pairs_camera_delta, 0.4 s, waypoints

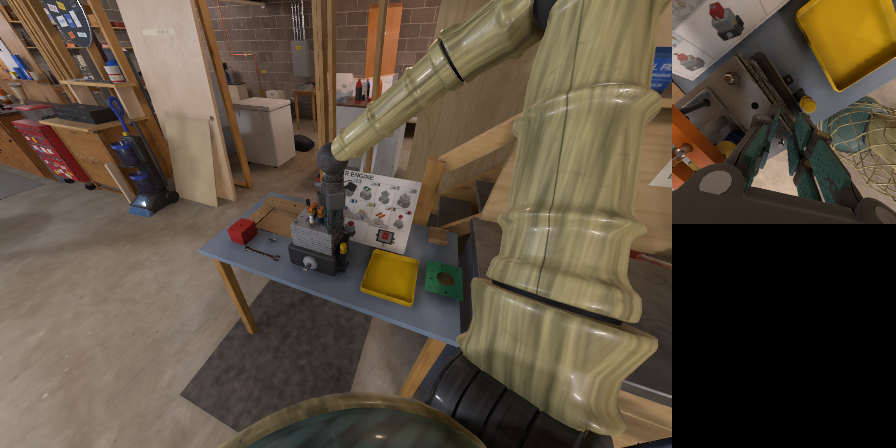R -9 5 750, 0 79 62, 29 59 -75, 22. Base. Head -32 38. Camera 681, 0 -79 -62

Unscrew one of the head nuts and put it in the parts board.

position x=-3 y=+10 z=-12 rotation rx=+0.2 ry=+43.9 rz=+34.2 grip=-1 | base forward=+0 left=+0 turn_left=+0.0 | head pan=+0.2 tilt=-0.1
